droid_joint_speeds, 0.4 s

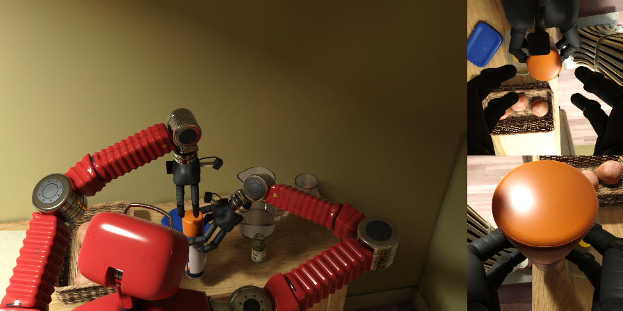R joints 117 77 -106 125 -49 55 -139, 411 -186 207, 5 75 -66, 100 -7 -1, 46, tips 19 -30 145, 18 32 146, -18 31 146, -18 -31 145. L joints 119 -14 -73 64 -73 109 -105, 413 -175 338, 0 0 -100, -99 16 0, 66, tips 18 41 147, 18 -41 146, -18 -41 146, -18 41 146. Torso joints 357. Camera -652 -38 1333, 76 -18 -62, -23 -97 0

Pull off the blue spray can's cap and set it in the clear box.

[-0.04, -0.04, 0.01, -0.01, 0.00, -0.04, -0.04, 0.75, -0.001, -0.003, 0.003, 0.000, 0.000, 0.000, 0.000, 0.000, 0.000, 0.000, 0.000, 0.000, 0.00, 0.00, 0.00, 0.00, 0.00, 0.00, 0.00, 0.48, 0.000, 0.000, 0.000, 0.000, 0.000, 0.000, 0.000, 0.000, 0.000, 0.000, 0.000, 0.000, -0.001]
